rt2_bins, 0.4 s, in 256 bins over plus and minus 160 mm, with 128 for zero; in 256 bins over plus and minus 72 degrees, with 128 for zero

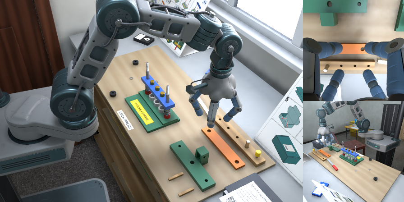R 602 -150 134, -1 0 -100, 57 82 0, 63, tips 0 -41 157, 41 0 158, 0 41 157, -41 0 157. Base. Camera 217 -793 826, 21 72 -66, 96 -29 -2

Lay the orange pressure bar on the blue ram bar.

0 145 101 80 128 128 128 154 128 128 128 128 128 128 128 128 128 128 128 128 128 128 128
